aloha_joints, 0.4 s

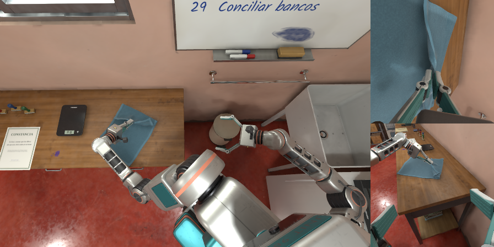R joints 76 -8 -88 87 -81 45 -63, 291 329 1073, -42 77 -48, 82 55 16, 144. L joints -38 13 92 81 116 -95 43, 22 797 846, 76 22 -61, 58 18 79, 3. Torso joints 361. Camera 6 293 1942, 22 21 -95, 70 -72 0
[-0.663, 0.227, 1.605, 1.422, 2.032, -1.652, 0.757, 0.02, 1.324, -0.132, -1.544, 1.524, -1.416, 0.793, -1.098, 1.00, 0.361]

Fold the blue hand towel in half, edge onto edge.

[-0.744, 0.181, 1.659, 1.351, 2.129, -1.725, 0.676, 0.00, 1.324, -0.131, -1.544, 1.523, -1.416, 0.793, -1.099, 1.00, 0.361]
